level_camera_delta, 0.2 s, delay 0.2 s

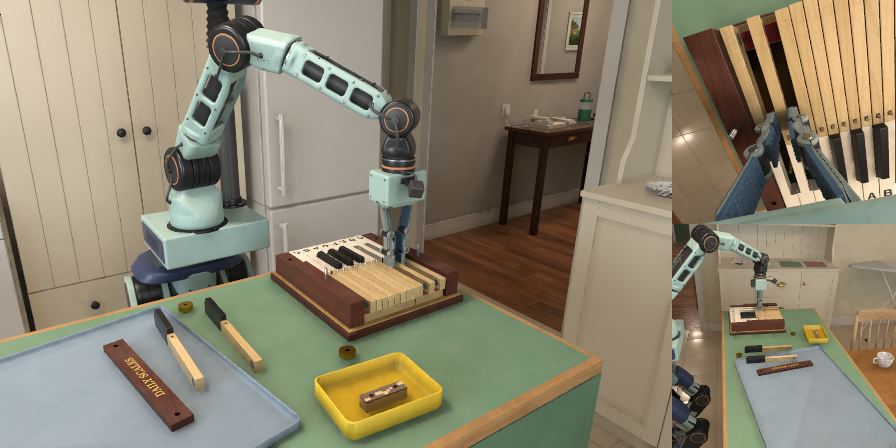R 116 403 961, 0 100 1, -84 0 -54, 12. Base. Camera 472, 0 32 95, 100 0 0

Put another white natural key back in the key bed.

R500492500500500500515 B500500500
